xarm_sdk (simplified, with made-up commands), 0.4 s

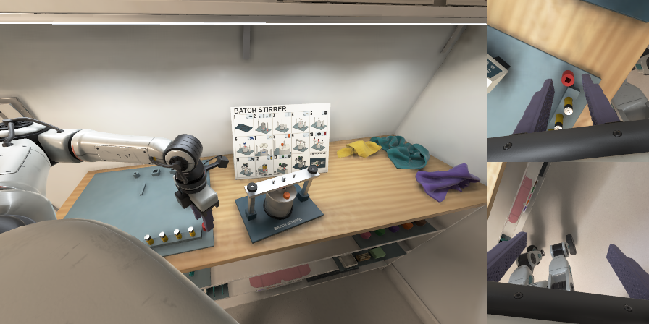R 360 -280 1129, 0 0 -100, -43 -90 0, 128. L 298 292 906, 0 1 -100, -20 -98 -1, 45. Base. Head 33 40. Camera 141 46 1363, 64 42 -64, 54 -84 0
right.set_servo_cartesian([360.4, -280.3, 1128.8, -180.0, 0.0, -25.3])
right.set_gripper_position(850)
left.set_servo_cartesian([298.4, 291.8, 906.4, -179.6, 0.1, -11.6])
left.set_gripper_position(299)
base.move(0.0, 0.0, 0.0)
head.move(33.0, 40.0)

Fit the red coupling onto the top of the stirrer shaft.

left.set_servo_cartesian([299.5, 291.7, 879.8, -179.9, -0.1, -14.3])
left.set_gripper_position(239)
